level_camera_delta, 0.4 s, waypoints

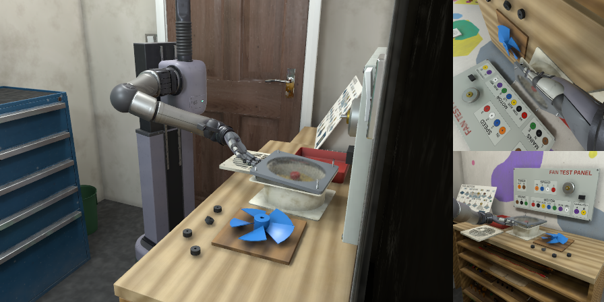R 77 309 987, 61 -51 -60, 29 86 -43, 28, tips 58 74 73, 27 111 91, 4 118 96, -18 110 92. Base. Camera 463, 0 33 94, 100 0 0

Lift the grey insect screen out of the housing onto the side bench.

R505496484514491497499t500500500i500501500m500500499r499499500 B500500500
